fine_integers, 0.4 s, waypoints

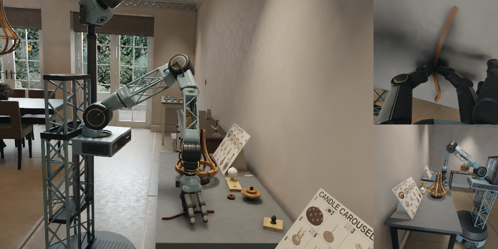R 574 -226 23, 0 0 -100, 49 -87 0, 5, tips 0 -17 175, 30 120 161, 0 11 177, -30 120 161. Base. Camera 655 -1475 674, -8 98 -20, 99 10 5
57397,-22552,2325,-30362,-7958,1,463,0,-1705,17504,3034,11951,16113,0,1088,17713,-3034,11959,16141,0,0,0

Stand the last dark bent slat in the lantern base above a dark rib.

57330,-23234,4216,-30810,-6004,-5,0,0,-819,17214,3034,10678,16957,0,-106,17165,-3034,10757,16999,-1,3,2
